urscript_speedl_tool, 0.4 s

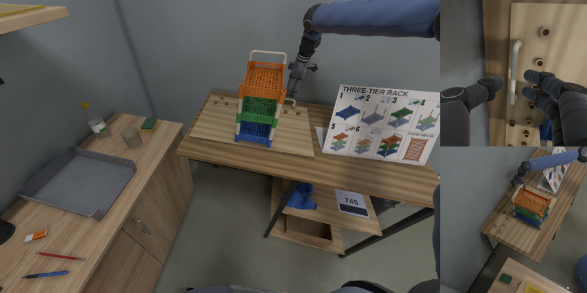R 377 499 904, -3 98 20, -23 19 -95, 30, tips 0 -27 176, 15 26 178, -15 25 178. Base. Camera 629, 0 72 69, 100 0 0

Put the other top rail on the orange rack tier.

speedl(in_tool([-0.003, 0.004, 0.022, 0.00, 0.00, 0.00]), a=5)
rq_move(206)
set_thumb([0.000, 0.000, 0.000])
set_index([0.000, 0.000, 0.000])
set_middle([0.000, 0.000, 0.000])
set_base([0.000, 0.000, 0.000])
